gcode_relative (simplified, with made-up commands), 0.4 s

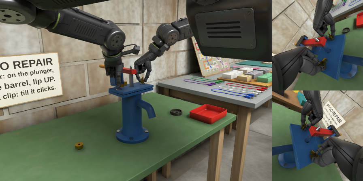R 490 -9 228, 0 0 -100, 69 72 0, 3, tips 13 28 104, 13 49 105, 6 38 52, -8 35 47, -18 35 42. L 472 112 231, 0 0 -100, -87 50 0, 0, tips 14 -31 104, 14 -42 105, 5 -38 54, -8 -36 47, -19 -35 43. Base. Camera -193 462 414, 81 -52 -27, -55 -84 -2

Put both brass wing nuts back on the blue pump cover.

T1 G91 G1 X0.0 Y0.0 Z0.0 A0.0 B0.0 C0.0 S0.0
T2 G91 G1 X1.1 Y1.9 Z8.9
T2 M100 (thumb) 0.0 -1.0 0.0
